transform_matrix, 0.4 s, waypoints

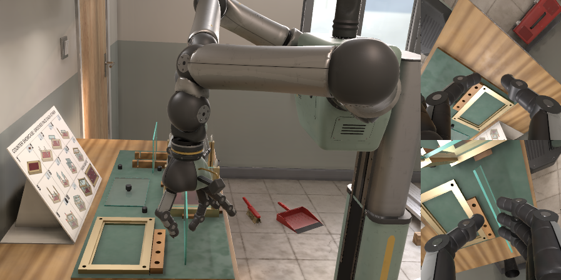R 444 54 212, -2 1 -100, -95 31 2, 16, tips 0 -18 145, 23 16 147, 0 16 147, -23 16 146. L 457 386 218, 0 -1 -100, 82 57 0, 26, tips 0 23 145, 23 -102 129, 0 -21 146, -23 -99 132. Base. Camera 476 1161 656, -7 -95 -32, -100 6 5
right matrix: -0.307 -0.952 -0.018 0.444 -0.952 0.306 0.013 0.054 -0.007 0.021 -1.000 0.212; gripper: 0.016; thumb: 0.000 -0.018 0.145; index: 0.023 0.016 0.147; middle: 0.000 0.016 0.147; ring: -0.023 0.016 0.146
left matrix: -0.569 0.822 0.003 0.457 0.822 0.569 -0.006 0.386 -0.007 -0.001 -1.000 0.218; gripper: 0.026; thumb: 0.000 0.023 0.145; index: 0.023 -0.102 0.129; middle: 0.000 -0.021 0.146; ring: -0.023 -0.099 0.132
base: 0.000 0.000 0.000

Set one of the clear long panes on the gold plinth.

right matrix: -0.070 -0.998 0.000 0.447 -0.998 0.070 0.003 0.102 -0.003 0.000 -1.000 0.194; gripper: 0.017; ring: -0.023 0.016 0.147
left matrix: -0.569 0.822 0.003 0.457 0.822 0.569 -0.007 0.386 -0.007 -0.002 -1.000 0.218; thumb: 0.000 0.022 0.145; middle: 0.000 -0.022 0.146; ring: -0.023 -0.103 0.128
